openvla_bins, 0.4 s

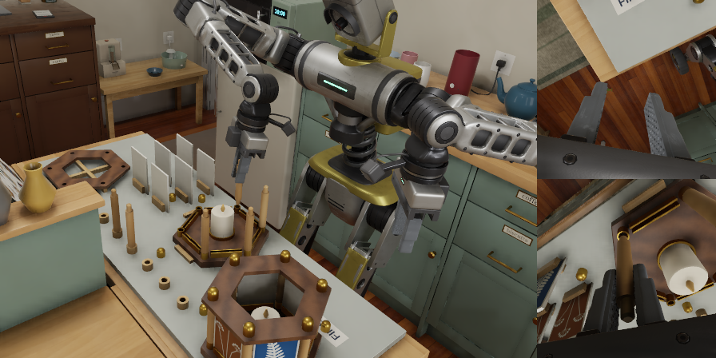R -68 -9 1155, -24 86 45, 36 52 -78, 15. L 222 95 846, -9 85 52, -2 -53 85, 38. Base. Camera 735, 8 -85 -52

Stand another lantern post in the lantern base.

126 140 135 128 128 128 16 128 128 128 128 128 128 87 128 128 128
